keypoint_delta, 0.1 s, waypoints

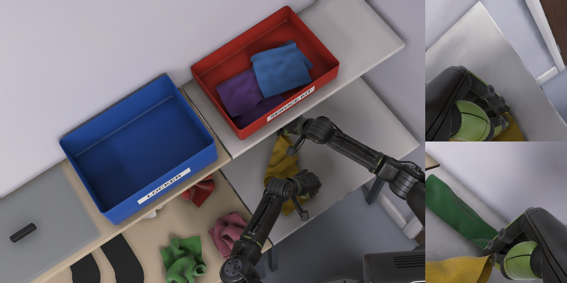R 48 1853 766, -15 99 5, -69 -15 71, 0, tips 12 47 123, 23 51 126, 3 52 126, -13 47 122, -28 49 109. L 129 1907 566, 0 100 -1, -84 -1 -54, 0, tips 17 -38 125, 25 -52 126, 3 -50 126, -13 -47 121, -28 -49 109. Base. Camera 1932, -9 92 37, 100 10 0

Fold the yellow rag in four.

R489487496500500500501500500t507526486i496484492m502492496r500500500l500501500 L492462487497501499497501499t503468485i494517492m502510495r500500500l500499500 B500500500
